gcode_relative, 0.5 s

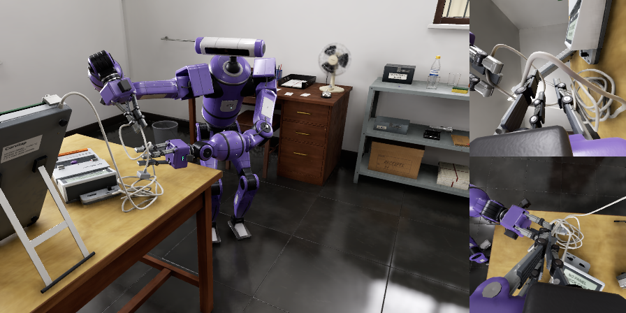R 640 -481 998, 42 39 -82, 60 -79 -7, 0. L 672 -472 889, 38 -92 14, -6 -17 -98, 26. Camera 1815 -473 1376, -88 26 -40, 28 96 1

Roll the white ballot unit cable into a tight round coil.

T1 G91 G1 X0.0 Y0.1 Z0.0 A0.0 B0.0 C0.0 S0.1
T2 G91 G1 X8.1 Y-15.5 Z18.8 A-2.9 B7.1 C-1.3 S32.0
